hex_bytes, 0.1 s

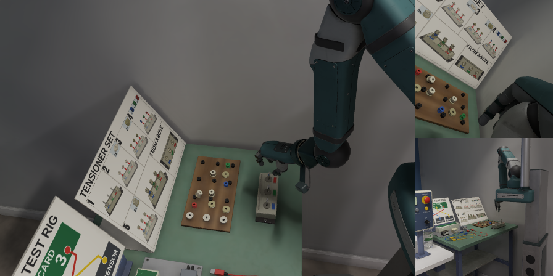R 121 789 583, -8 98 20, -78 -19 60, 18, tips 15 24 125, 15 70 125, 6 43 74. Camera 1824, -5 75 66, 100 6 0

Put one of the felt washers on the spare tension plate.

8267FC83180481C809D12800800800800800800800800800
